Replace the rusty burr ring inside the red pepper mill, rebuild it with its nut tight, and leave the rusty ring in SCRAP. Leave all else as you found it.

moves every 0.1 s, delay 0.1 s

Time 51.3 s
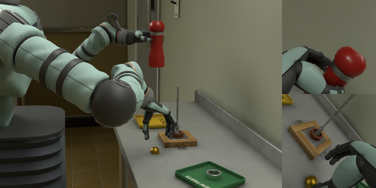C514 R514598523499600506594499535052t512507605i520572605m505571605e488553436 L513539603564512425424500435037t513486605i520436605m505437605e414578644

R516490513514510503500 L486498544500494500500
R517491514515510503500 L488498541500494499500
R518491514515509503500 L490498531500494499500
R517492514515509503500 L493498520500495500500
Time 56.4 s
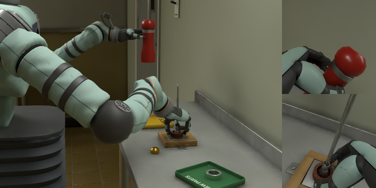C514 R529604544497588548600500506021t513515604i513562605m505536562e486567449 L507539627574512434433500426037t513486605i520436605m505437605e396572649

hold
R499495499t501514498i502486497m500500497
R499489499
R499482499m500500497
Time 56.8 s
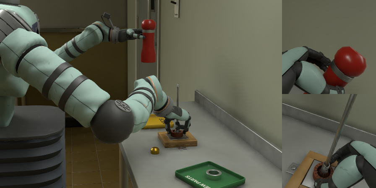C514 R529603544497588548600500506020t513516604i513561605m505536558e486567449 L507539627574512434433500426037t513486605i520436605m505437605e396572649

R499474499
R499464499
R499455499m500500498
R499450499e514473500
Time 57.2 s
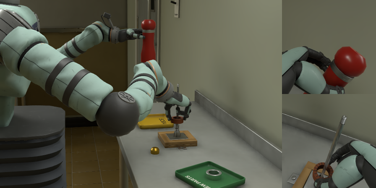C514 R529590544497587548600500506020t513516605i513561605m505536556e489562449 L507539627574512434433500426037t513486605i520436605m505437605e396572649

R499447499e515469501
R499446499m500501498e514469502 Lt503482497i500508499m499508498
R499446500e513468504
R496455510500499500500
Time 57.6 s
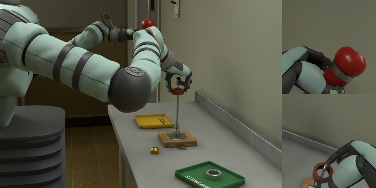C514 R529567544497587548600500506020t513516605i513561605m505537554e495549449 L507539627574512434433500426037t513486605i520436605m505437605e396572649

R490468526500497500500
R487488537500495500500
R485508542500494500500
R486522540501494500500
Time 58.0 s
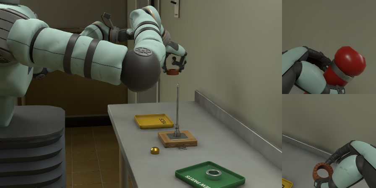C514 R525558557494588548599500511020t513516605i513561605m505537553e500541459 L507539627574512434433500426037t514486605i520436606m505437605e396572649

R487530535501494500500
R487535532501494499500
R488537532501494499500
R488538532501494500500
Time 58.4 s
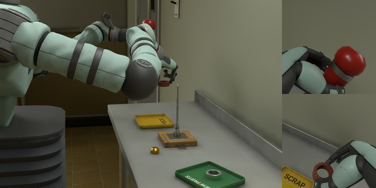C514 R519572573490588547598500521020t513516605i513561605m505537553e499549473 L507539627574512434433500426037t514486605i520436606m505437605e396572649

R488538532500494500500
R488539532500495500500
R489538531501495499500
R491527522501496499500
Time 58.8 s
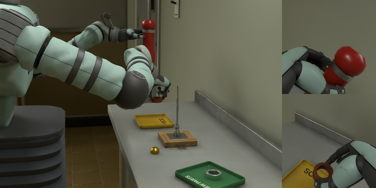C514 R514589588486588546596501529020t513516605i513561605m505537553e495558485 L507539627574512434433500426037t514486605i520436606m505437605e396572649

R496511508501498500500 Lt501483497
hold
R499499498
hold
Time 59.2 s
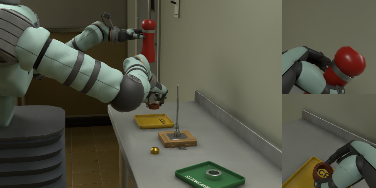C514 R513594592484587546595500532020t513516605i513561605m505537553e492561490 L507539627574512434433500426037t513486605i520436606m505437605e396572649

hold
R499511499e499502501
R499523499
R500522498
